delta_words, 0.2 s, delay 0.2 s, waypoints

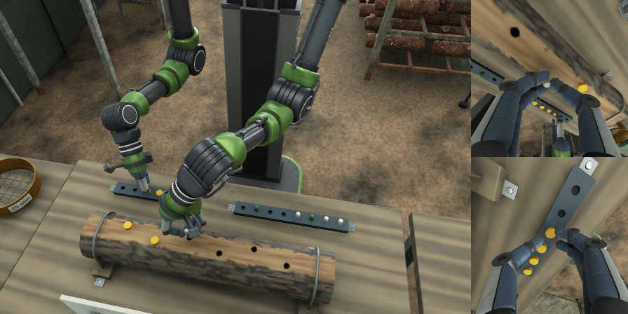R -289 892 613, 0 100 0, -38 0 93, 18, tips 0 -18 146, 12 17 147, -12 17 146. L -133 771 399, -3 100 -1, -92 -4 -39, 1, tips 0 9 145, 12 -9 146, -12 -8 146. Base. Camera 945, -1 78 63, 100 2 0

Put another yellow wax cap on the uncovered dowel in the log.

R down 6 tipnear 1 close 1t500499500i500500500 L right 2 down 4 tipnear 1 tipleft 3 close 1t500497499i500501499m500502499 B500500500
